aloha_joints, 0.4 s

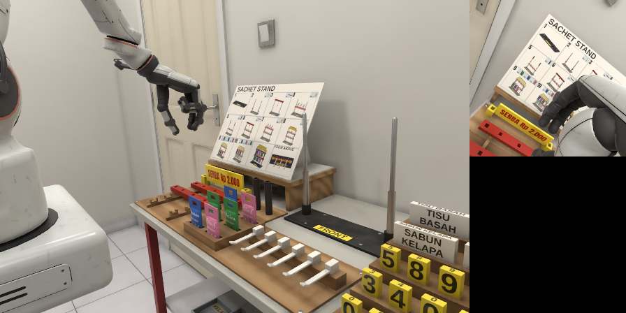R joints -47 20 107 -69 42 80, 566 397 247, 10 0 -99, 99 -1 10, 36, tips 21 38 176, 33 95 178, 9 95 178, -14 57 94, -30 56 84. Torso joints 565. Base. Camera 89 -515 376, 57 79 -22, 80 -60 -7
[-0.825, 0.348, 1.864, -1.207, 0.735, 1.403, 0.26, 0.021, 0.038, 0.176, 0.033, 0.095, 0.178, 0.009, 0.095, 0.178, -0.014, 0.057, 0.094, -0.030, 0.056, 0.084, 0.565, 0.000, 0.000, 0.000]

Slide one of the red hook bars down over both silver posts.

[-0.823, 0.346, 1.863, -1.202, 0.735, 1.396, 0.27, 0.021, 0.037, 0.176, 0.033, 0.095, 0.178, 0.009, 0.096, 0.178, -0.014, 0.057, 0.094, -0.030, 0.056, 0.085, 0.557, 0.000, 0.000, 0.000]
